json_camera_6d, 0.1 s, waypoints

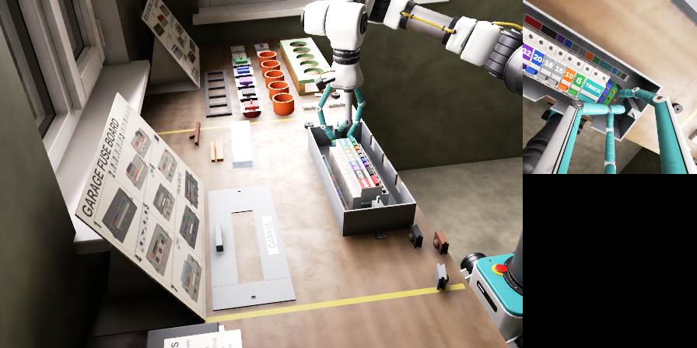R 205 -92 1190, 6 82 56, -12 -56 82, 37, tips 0 25 182, 21 13 199, -21 12 200. Base. Camera 666, -6 -83 -56
{"arm": {"position": [0.205, -0.092, 1.190], "rotation": [-0.991, 0.116, -0.070, -0.123, -0.555, 0.823], "gripper": 0.037, "thumb": [0.000, 0.025, 0.182], "index": [0.021, 0.013, 0.199], "middle": [-0.021, 0.012, 0.200]}, "base": [0.000, 0.000, 0.000]}

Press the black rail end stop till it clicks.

{"arm": {"position": [0.205, -0.095, 1.188], "rotation": [-0.991, 0.115, -0.070, -0.122, -0.546, 0.829], "gripper": 0.037, "thumb": [0.000, 0.026, 0.182], "index": [0.022, 0.013, 0.199], "middle": [-0.021, 0.012, 0.200]}, "base": [0.000, -0.001, 0.000]}
